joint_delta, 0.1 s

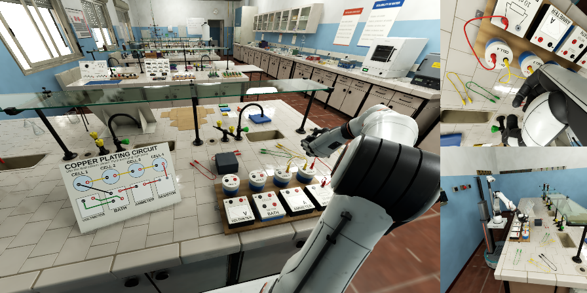R joints 53 19 86 20 82 107, 606 -411 1161, 96 -3 -29, -25 45 -86, 7, tips 24 47 154, 25 87 157, 9 61 105, -14 57 94, -30 55 84. Torso joints 516. Base. Camera 27 138 1599, 80 -15 -58, -18 -98 0

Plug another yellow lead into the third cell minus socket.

R470529463459447420501t500500500i500500500m500500500r500500500l500500500 B500500500
